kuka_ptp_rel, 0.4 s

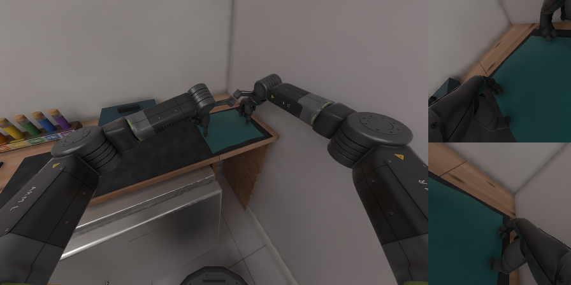R joints 101 19 -93 47 -99 54 -160, 745 -152 21, 1 0 -100, 98 20 1, 56, tips 15 11 124, 24 83 125, 6 82 125, -10 40 66, -22 39 60. L joints 93 14 -78 73 47 -85 69, 655 44 21, 1 1 -100, -98 -20 -1, 57, tips 15 -11 124, 24 -83 126, 7 -83 125, -10 -40 66, -22 -39 60. Torso joints 206. Base. Head 0 36. Camera 149 -1 414, 73 0 -68, 0 -100 0

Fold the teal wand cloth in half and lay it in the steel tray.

R: PTP_REL {A1 -0.23, A2 -0.19, A3 -0.05, A4 -0.24, A5 -0.05, A6 -0.22, A7 -0.01}
R: GRIP(56.3)
L: PTP_REL {A1 -0.14, A2 -0.05, A3 -0.05, A4 -0.11, A5 -0.11, A6 0.15, A7 0.02}
